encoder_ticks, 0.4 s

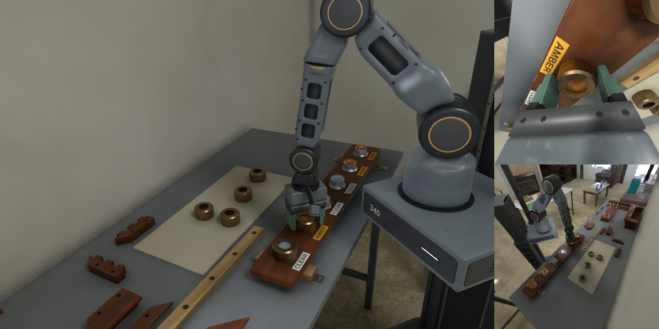R joints 39 36 136 1 8 56, 289 -187 867, 0 0 -100, 99 -11 0, 65. Torso joints 587. Base. Camera 705 584 1474, -29 -85 -45, -93 36 -6
2495,2456,3598,2055,2136,2687,65,587,0,0,2048

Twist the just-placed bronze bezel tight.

2496,2456,3597,2065,2138,2042,65,587,0,0,2048
